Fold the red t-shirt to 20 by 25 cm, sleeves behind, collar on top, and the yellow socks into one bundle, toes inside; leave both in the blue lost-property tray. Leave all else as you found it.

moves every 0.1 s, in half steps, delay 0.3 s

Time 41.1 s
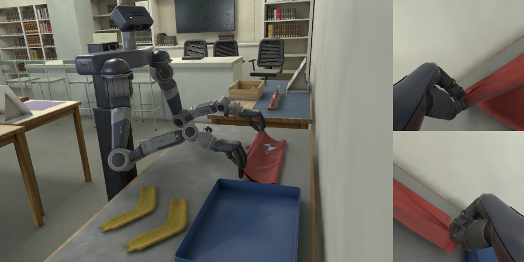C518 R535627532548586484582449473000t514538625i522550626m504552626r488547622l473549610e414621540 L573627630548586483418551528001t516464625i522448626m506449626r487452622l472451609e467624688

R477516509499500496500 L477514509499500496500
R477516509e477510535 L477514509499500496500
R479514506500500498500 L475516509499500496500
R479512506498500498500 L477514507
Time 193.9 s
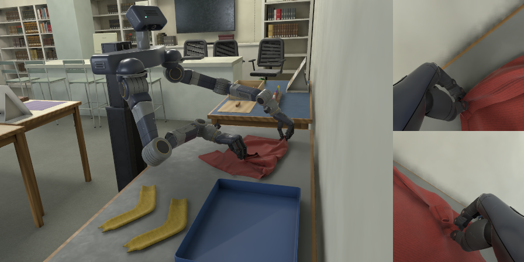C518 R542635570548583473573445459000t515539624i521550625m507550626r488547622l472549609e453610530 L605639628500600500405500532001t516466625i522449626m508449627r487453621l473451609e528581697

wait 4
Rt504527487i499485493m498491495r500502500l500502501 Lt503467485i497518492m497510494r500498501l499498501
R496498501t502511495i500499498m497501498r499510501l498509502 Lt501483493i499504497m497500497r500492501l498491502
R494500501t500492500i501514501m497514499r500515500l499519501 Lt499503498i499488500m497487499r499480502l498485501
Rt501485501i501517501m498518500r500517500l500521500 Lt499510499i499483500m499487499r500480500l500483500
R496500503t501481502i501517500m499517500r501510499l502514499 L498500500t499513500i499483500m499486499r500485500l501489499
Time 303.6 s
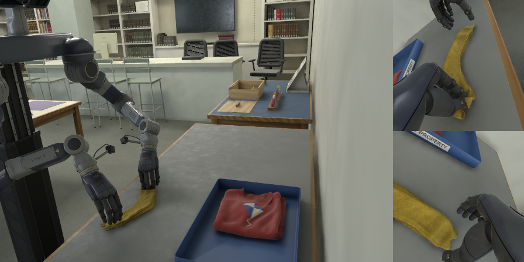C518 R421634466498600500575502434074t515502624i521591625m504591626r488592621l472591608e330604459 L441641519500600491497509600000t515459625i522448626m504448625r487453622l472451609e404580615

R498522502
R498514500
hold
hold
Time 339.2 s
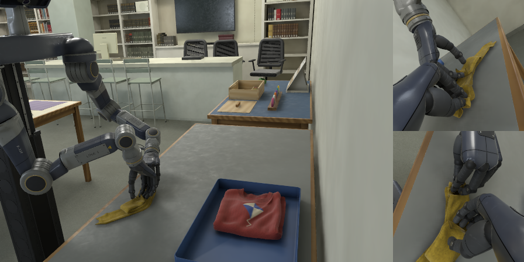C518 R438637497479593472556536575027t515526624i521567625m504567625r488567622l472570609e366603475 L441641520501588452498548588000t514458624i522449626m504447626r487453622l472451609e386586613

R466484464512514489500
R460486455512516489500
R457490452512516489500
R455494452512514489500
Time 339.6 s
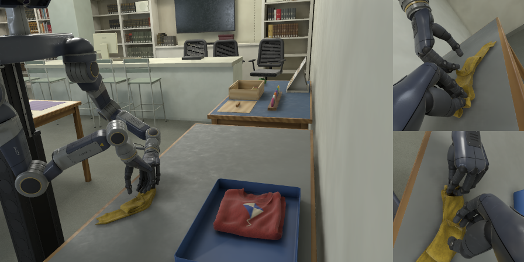C518 R435630496483596479562527574027t515526624i521567625m504567625r488567622l472570609e362604472 L441641520501588452498548588000t514458624i522449626m504447626r487453622l472451609e386586613

R456500456510514490500
R459506458507514492500
R459512458507514492500
R459518460507514492500e419480455
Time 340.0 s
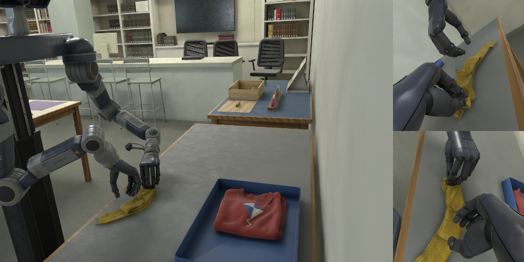C518 R428628487489599488571516569027t515526624i521567625m504567625r488567622l472570609e347606463 L441641520501588452498548588000t514458624i522449626m504447626r487453622l472451609e386586613

R464524465507514492500e422474459
R472526473506512491500e432474469
R482530483505508493500
R491532494
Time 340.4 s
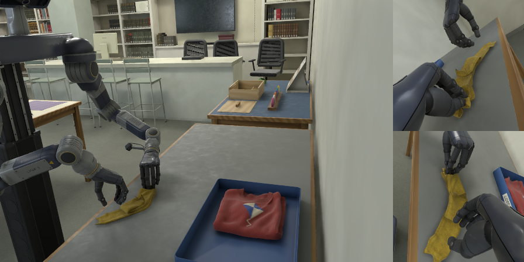C518 R418631477495600496580506560027t515526624i521567625m504567625r488567622l472570609e330603455 L441641520501588452498548588000t514458624i522449626m504447626r487453622l472451609e386586612

R496528499
R496522501
R498512498
hold
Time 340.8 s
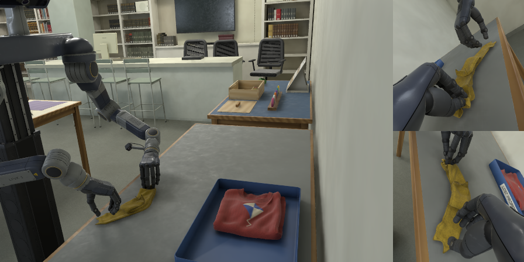C518 R415637473500600500583501555027t515526624i521567625m504567625r488567622l472570609e319599450 L441641520501588453498547588000t514458624i522449626m504447626r487453622l472451609e386586612

hold
hold
R498500500
R498502500
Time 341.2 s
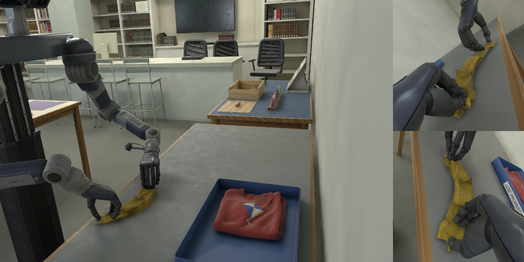C518 R414640473499600499583501556027t515526624i521567625m504567625r488567622l472570609e319599450 L441641520501588453498547588000t514458624i522449626m504447626r487453622l472451609e386586613

R498504500
R498504500
hold
R498502500
R498504500
R498506500
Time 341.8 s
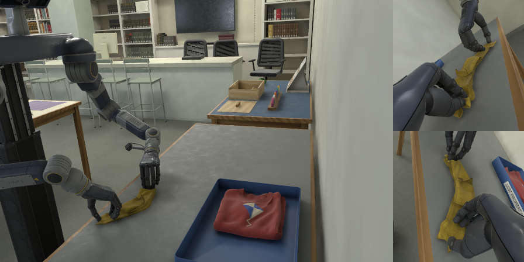C518 R414641473500600499583501556027t515526624i521567625m504567625r488567622l472570609e319599449 L441641520501588453498547588000t514458624i522449626m504447626r487453622l472451609e386586613

R498506500
R498508500
R498508498
R496508499
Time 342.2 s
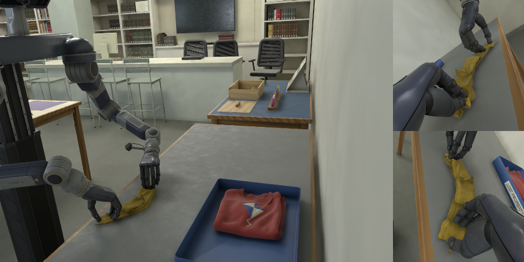C518 R414642473500600499583501556026t515526624i521567625m504567625r488567622l472570609e318599449 L441641520501588453498547588000t514458624i522449626m504447626r487453622l472451609e386586613

hold
Ri501502501
Rm501502501
Rt500500501
Rt500501501i500500501m500500501r500498500l500498500
Rt500505500i500496500m500496500r500494500l500495500
R496508499t500506500i500495500
Rt500507500i500494500m500495500r500494500l501495500
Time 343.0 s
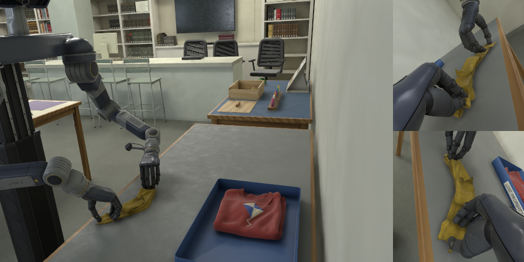C518 R415642473501600500583500555026t515526624i521566625m504567625r488567622l472570609e318598449 L441641520501588453498547588000t514458624i522449626m504446626r487453622l472451609e386586612

Rt500505500i500495500m500496500r500494500l501495500
Rt500506500i500495500m500496500r500494500
R495508497t500506500i500494500m500495500r500494500l500496500
Rt500506500i500494500m500495500r500494499l500496500
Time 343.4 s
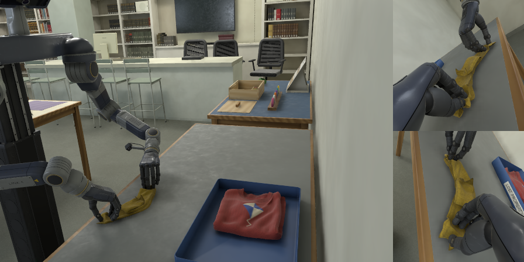C518 R415642474500600500583500555018t515530625i521563625m504563625r488562622l472565609e318598449 L441641520501588452498548588000t514458624i522449626m504446626r487453622l472451609e386586613

Rt500506499i500494499m500495500r500494499l500496500
Rt500506499i500493499m500495500r500494500l500496500
Rt500507499m500495500l500496500
Ri500499500m500495500r500497500l500496500
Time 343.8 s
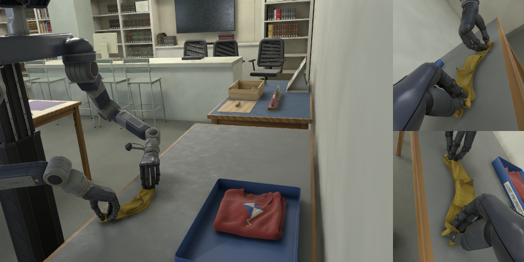C518 R415642474500600500583500555005t515537625i521556626m504557625r488554622l473559609e318599449 L441641520501588452498548588000t514458624i522450626m504446626r487453622l472451609e386586613

Rt500502499m500494499l500496500
Rt500502499m500496499l500495500
Rt501513495i499492497m500497498r500499500
Rt503527490i499486495m500495497l500497500
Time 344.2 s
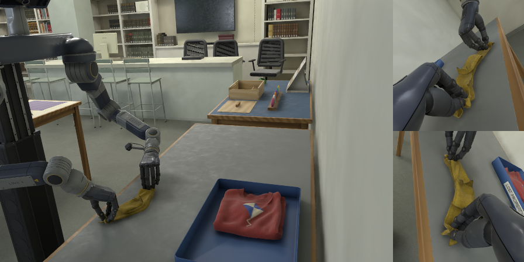C518 R415642474500600500583500555000t515539626i521554626m504553626r488548622l472554609e318599449 L441641520501588452498548588000t514458624i522450626m504446626r487453622l472451609e386586613

Rt505537482i498480491m501491495
Rt504537481
R498508498
R498508500
